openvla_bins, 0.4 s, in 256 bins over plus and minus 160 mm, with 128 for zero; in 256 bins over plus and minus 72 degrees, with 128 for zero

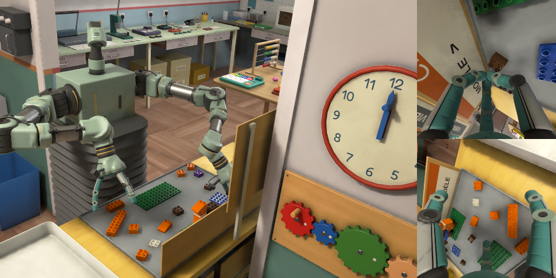R -290 199 1282, 26 96 9, -66 11 74, 142, tips 0 -82 147, 71 41 147, -71 41 147. L 134 227 1536, 54 83 15, -76 41 50, 0, tips 0 9 145, 7 -3 145, -6 -3 145. Base. Camera 1723, 8 -90 -44

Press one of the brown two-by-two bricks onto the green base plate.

128 128 128 128 128 128 255 128 128 128 128 128 128 128 128 128 128 128 128 128 128 128 5 128 134 132 138 122 134 118 122 134 128 128 128
